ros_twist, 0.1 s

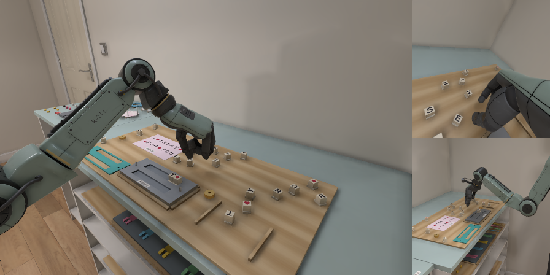R 478 428 931, 1 19 -98, 100 -4 1, 14, tips 19 33 148, 21 79 150, 8 53 89, -13 49 80. Base. Camera 558 -117 1220, -9 91 -40, 100 10 -1

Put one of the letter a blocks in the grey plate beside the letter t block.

twist: {linear: {x: 0.081, y: 0.098, z: 0.000}, angular: {x: 0.25, y: -0.11, z: -1.32}}
gripper: {position: 0.014}
thumb: {thumb_x: 0.000, thumb_y: 0.000, thumb_z: 0.000}
index: {index_x: 0.000, index_y: 0.000, index_z: 0.000}
middle: {middle_x: 0.000, middle_y: 0.000, middle_z: 0.000}
ring: {ring_x: 0.000, ring_y: 0.000, ring_z: 0.000}
cmd_vel: {linear: {x: 0.000, y: 0.000}, angular: {z: 0.00}}
